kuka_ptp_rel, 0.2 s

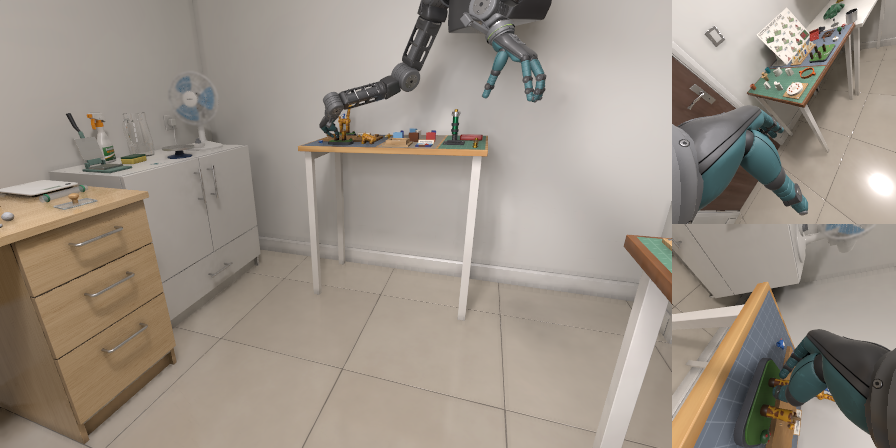R joints 6 24 -10 75 -28 -95 49, 388 -528 861, -61 -36 -71, 51 -86 0, 6, tips 16 32 124, 16 62 125, 7 44 67, -10 42 60. L joints -45 104 7 140 -124 91 -7, 272 409 1039, 7 -4 -100, 27 -96 6, 96, tips 15 12 123, 21 -106 124, 4 -106 125, -13 -107 122. Torso joints 527. Base. Camera 970 1143 1063, -30 -89 -34, -94 34 -3

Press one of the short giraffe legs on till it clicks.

R: GRIP(9.0)
R: SET_thumb({thumb_x -0.1, thumb_y -1.4, thumb_z 0.0})
R: SET_middle({middle_x 0.0, middle_y 0.1, middle_z 2.0})
R: SET_ring({ring_x 0.0, ring_y -1.3, ring_z 3.3})
